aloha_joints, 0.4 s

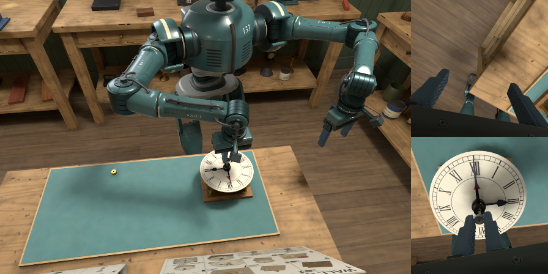R joints 96 37 -96 99 100 -89 -111, 446 -146 959, -11 0 -99, -14 -99 1, 15. L joints 102 38 -100 86 -81 88 52, 520 197 994, 0 0 -100, 9 -100 0, 90. Torso joints 383. Base. Camera 916 -423 1632, -63 27 -73, 38 93 1
[1.779, 0.663, -1.741, 1.507, -1.408, 1.539, 0.916, 0.82, 1.673, 0.648, -1.680, 1.727, 1.742, -1.559, -1.935, 0.13, 0.383, 0.000, 0.000, 0.000]

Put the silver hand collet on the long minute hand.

[1.779, 0.663, -1.741, 1.507, -1.408, 1.540, 0.916, 0.82, 1.658, 0.647, -1.686, 1.727, 1.728, -1.547, -1.935, 0.00, 0.383, 0.000, 0.000, 0.000]
